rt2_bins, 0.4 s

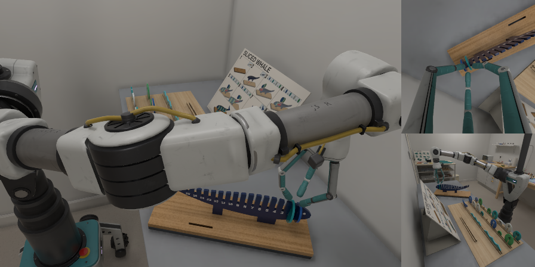R 678 -427 986, -3 2 -100, -10 99 3, 19, tips 0 -15 200, 15 9 199, -13 7 199. Base. Camera 322 -708 1429, 29 76 -59, 95 -32 5

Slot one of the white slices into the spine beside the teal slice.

0 128 128 134 128 128 128 210 128 121 128 133 131 128 122 132 128 128 128 128
